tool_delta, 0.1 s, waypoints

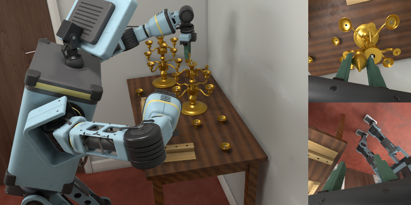R -73 802 1088, -27 95 16, -61 -4 -79, 60. L 112 720 1702, -1 100 -2, 32 2 95, 31. Base. Camera 1055, -4 50 87, 100 8 0

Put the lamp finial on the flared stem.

R500500499501500501500 L490536498499499469469 B500500500
